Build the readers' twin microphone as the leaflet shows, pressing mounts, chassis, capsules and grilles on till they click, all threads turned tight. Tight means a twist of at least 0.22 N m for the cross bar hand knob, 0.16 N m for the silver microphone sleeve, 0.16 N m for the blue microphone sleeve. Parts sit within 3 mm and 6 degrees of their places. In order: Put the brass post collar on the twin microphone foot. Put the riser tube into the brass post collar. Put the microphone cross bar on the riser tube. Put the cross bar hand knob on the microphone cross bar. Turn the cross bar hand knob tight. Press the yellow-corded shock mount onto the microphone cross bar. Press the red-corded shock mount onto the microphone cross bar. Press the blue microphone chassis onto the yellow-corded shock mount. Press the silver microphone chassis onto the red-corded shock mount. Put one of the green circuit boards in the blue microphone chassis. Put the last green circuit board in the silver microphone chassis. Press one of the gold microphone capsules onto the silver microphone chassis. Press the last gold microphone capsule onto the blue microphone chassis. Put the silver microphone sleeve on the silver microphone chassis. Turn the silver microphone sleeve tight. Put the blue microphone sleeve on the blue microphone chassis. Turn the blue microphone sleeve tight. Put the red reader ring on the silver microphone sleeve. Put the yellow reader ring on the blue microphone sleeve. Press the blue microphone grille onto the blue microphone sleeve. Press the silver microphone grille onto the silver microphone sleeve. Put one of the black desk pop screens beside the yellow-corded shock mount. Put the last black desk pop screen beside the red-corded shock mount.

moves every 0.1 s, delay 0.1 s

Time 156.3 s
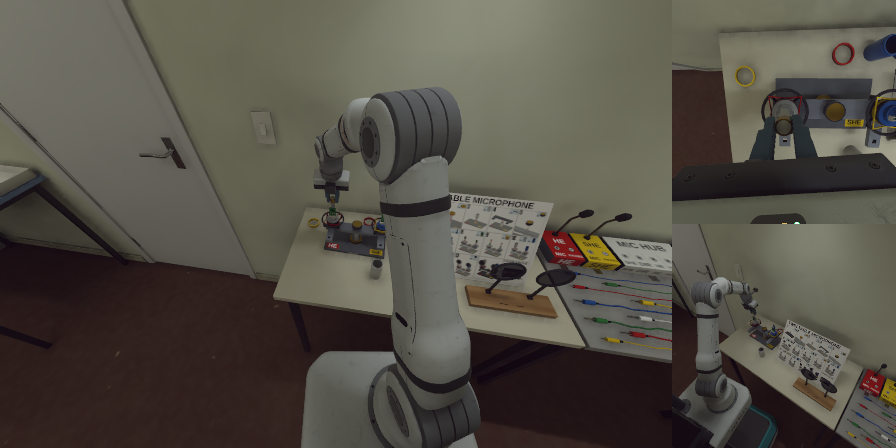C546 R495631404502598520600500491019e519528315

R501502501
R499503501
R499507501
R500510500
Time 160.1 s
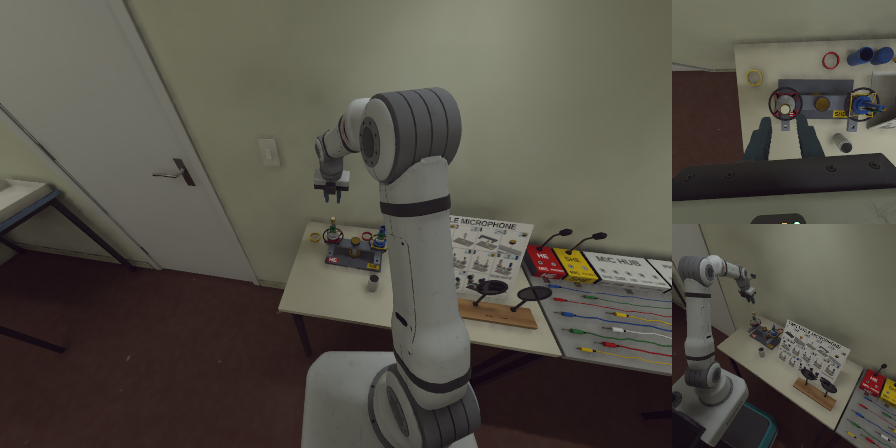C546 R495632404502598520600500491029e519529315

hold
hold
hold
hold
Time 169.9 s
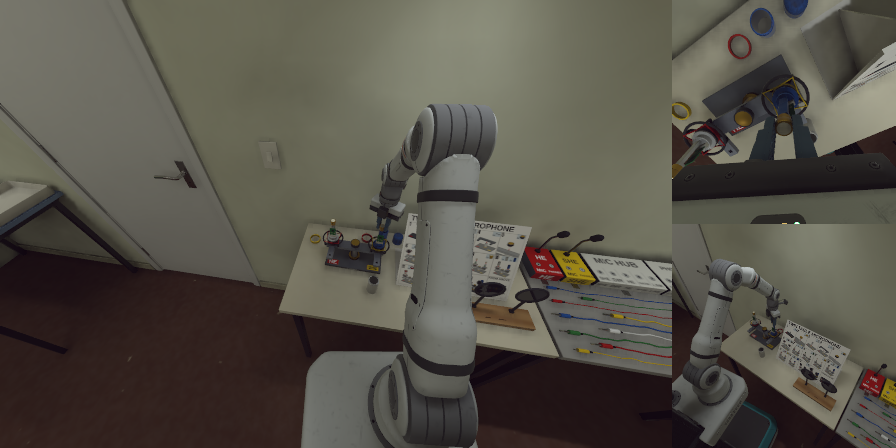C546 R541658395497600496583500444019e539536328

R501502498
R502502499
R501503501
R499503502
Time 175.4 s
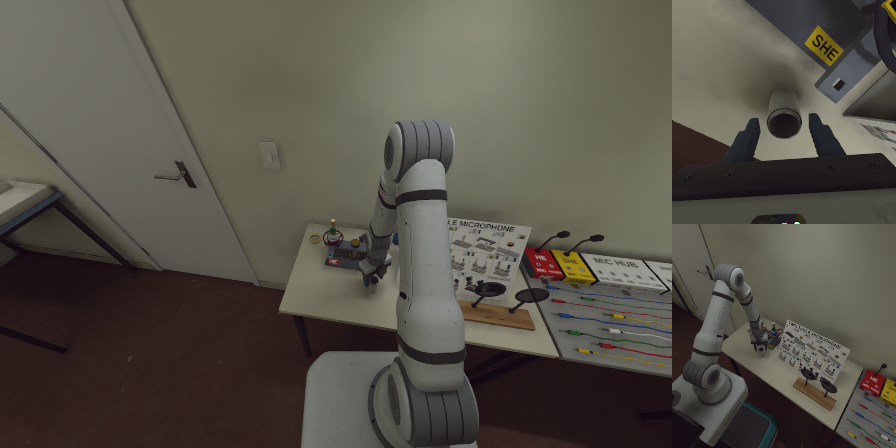C546 R534696360505599491586500552057e532548339

R500511500
hold
hold
R500499500500500500479
hold
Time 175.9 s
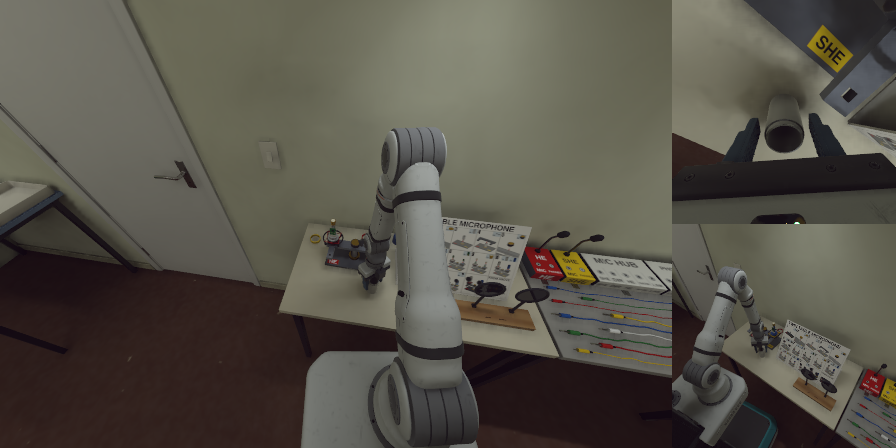C546 R534699360505599491586500552057e532550341

hold
hold
hold
hold
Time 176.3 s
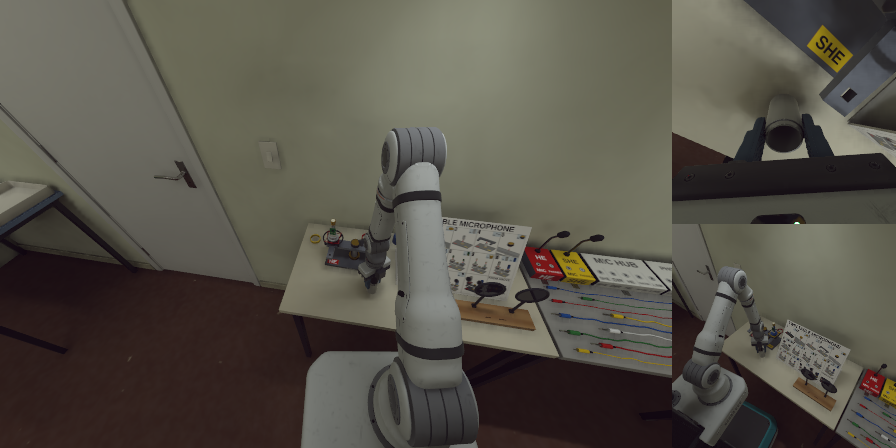C546 R534699360505599491586500552041e532550341

R500500499500500500494
hold
hold
R500500500
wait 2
R500490501501495500500
R499479502501490500500
R497469504500482500500
R494466506500476500500
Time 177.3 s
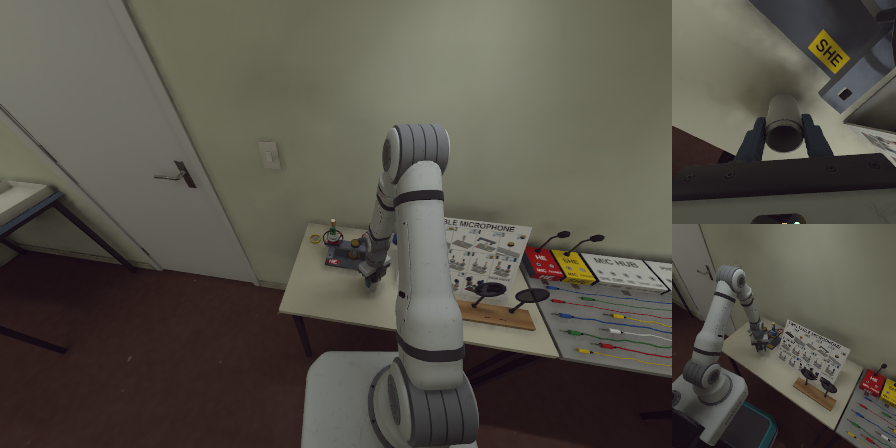C546 R534694360506600492580500559041e532544336

R492465510500473500500
R490466512500472500500
R488467514500472500500
R486468516500473499500
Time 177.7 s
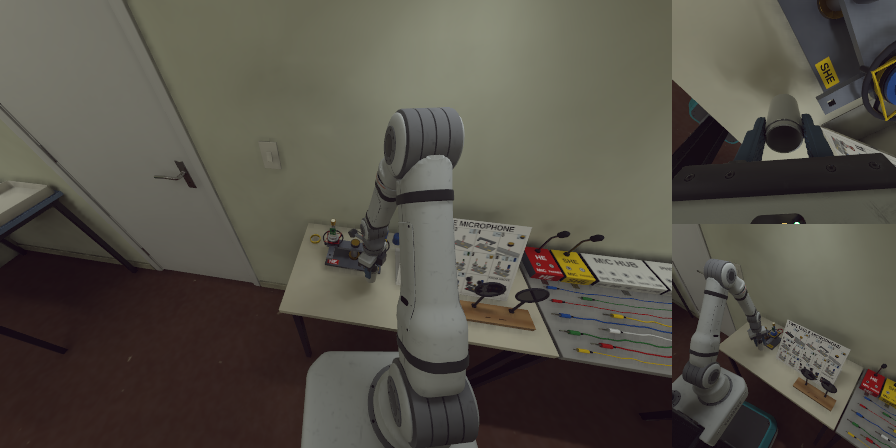C546 R530680365508600495552500585041e529536327

R485468517500473499500
R484469518500472500500
R484470518500472500500
R484471519500473500500
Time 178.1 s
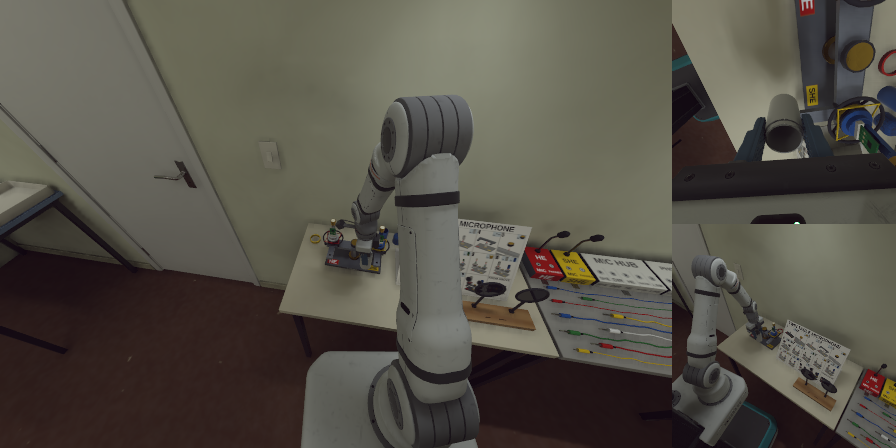C546 R524667372510599498515500599041e526531320

R483471520500473500500
R482473520500473500500
R481474520500472500500
R481475521500472500500
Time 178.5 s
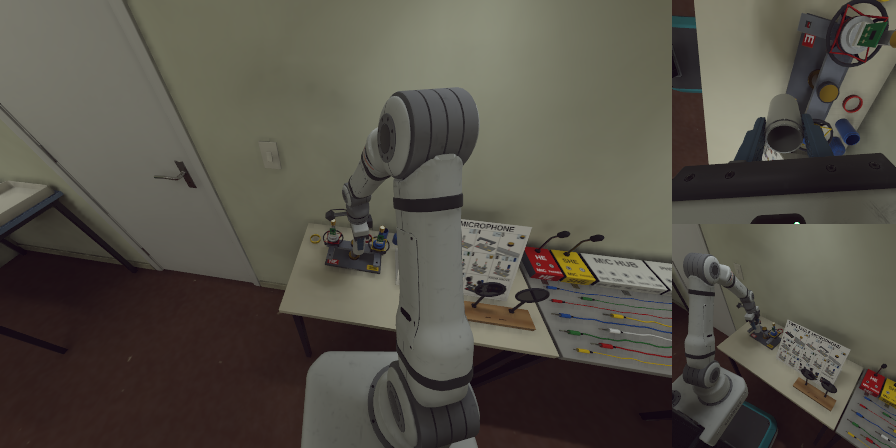C546 R517655380510599502477500597041e524528316

R481476522500472500500
R480478523500473500500
R478480523500473500500
R477483524500472500500
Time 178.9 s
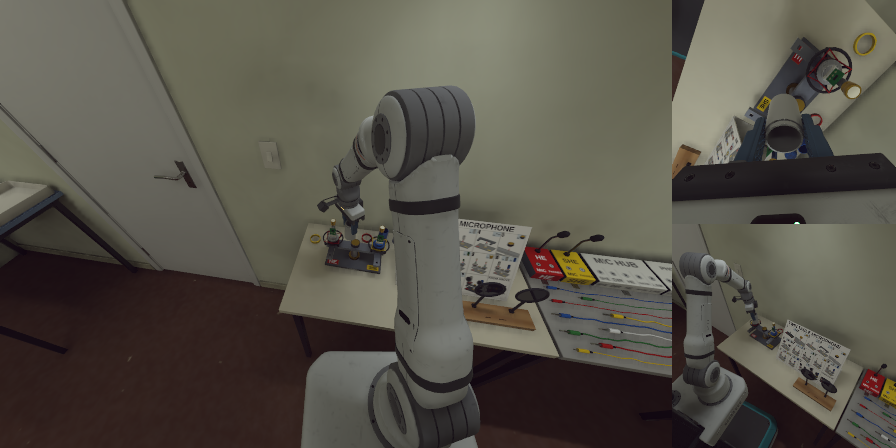C546 R508646389508599506441500581041e522528316

R477486525501472500500
R476489525501473500500
R477492523500476500500
R481496520500480500500
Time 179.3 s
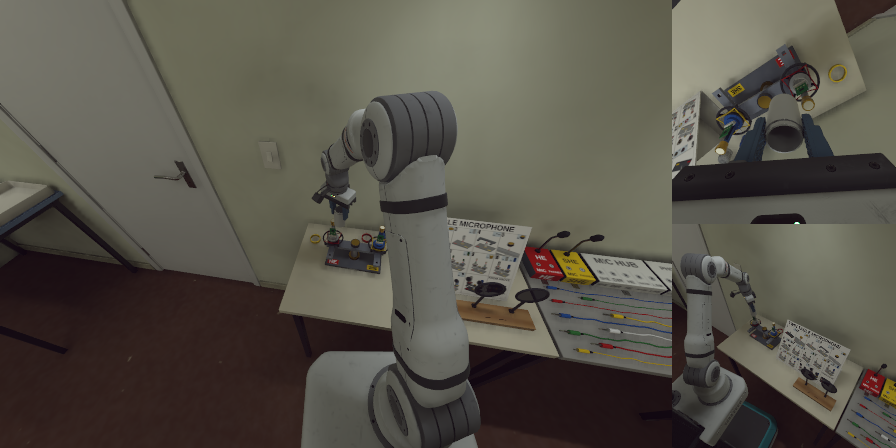C546 R498641399506599509415500552041e518532320

R489498512500488500500
R496499504
hold
hold
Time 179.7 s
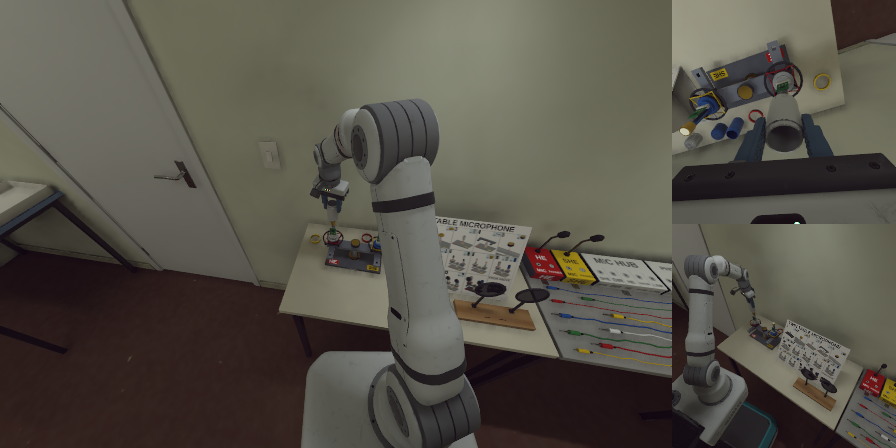C546 R494640403505599509408501539041e517533321

hold
hold
R501507501500500501509
R501515502499500501500
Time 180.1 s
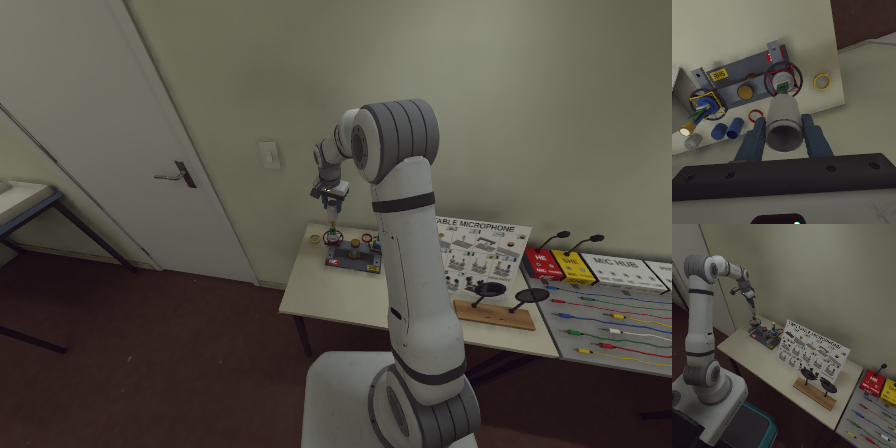C546 R495640403504599509408500540041e517534322

R501520501499500500500
R500519500
R499522498500500500509
R499527498
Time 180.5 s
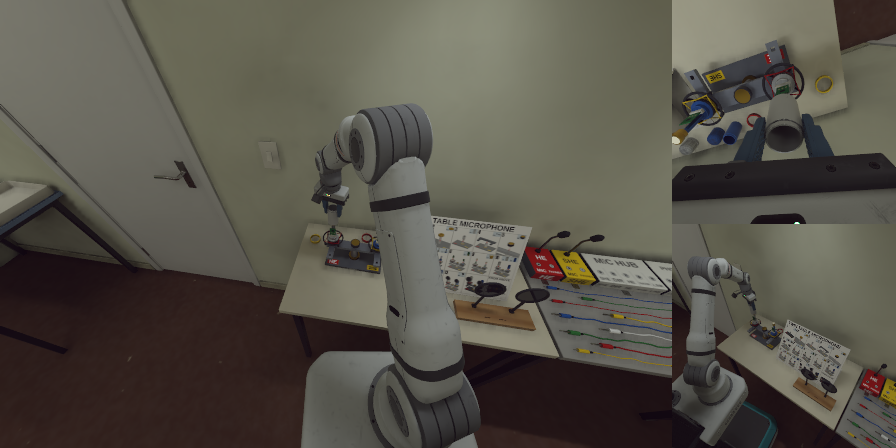C546 R495648403504600508408500540041e516537326

R500531499
R500532500
R500526500501499500500
R500519500
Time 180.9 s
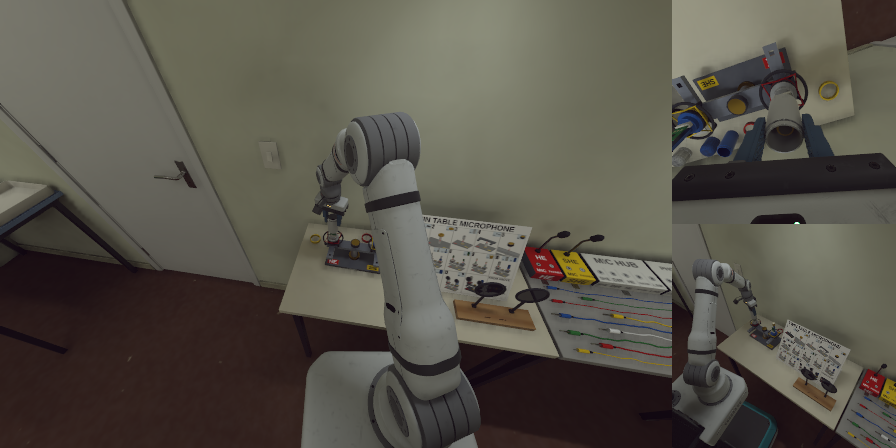C546 R495661403504600508408500540041e514542331

R500512499
R500509499
R500508500
R500508500
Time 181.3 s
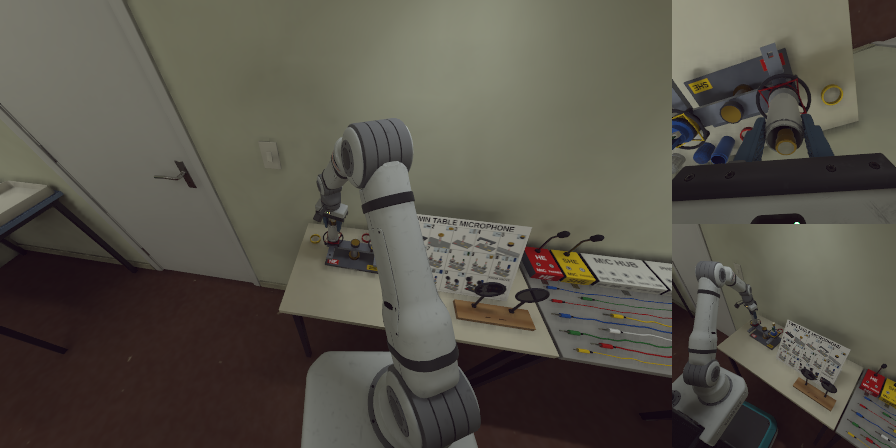C546 R495666403504600509408500539041e514544333

R500506500
hold
hold
R500501500499525500506
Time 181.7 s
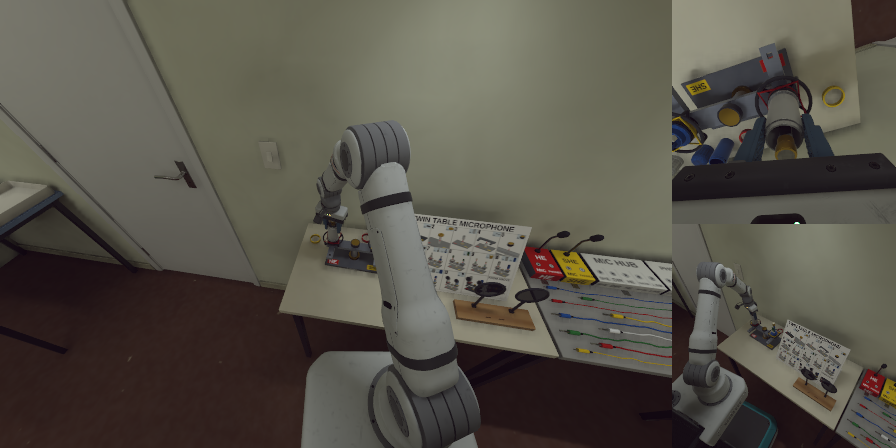C546 R495668403504600509408500539041e513545333

R500501500499550501500
R500501500500563501500
R500501500500564501500
R500501500500564500500
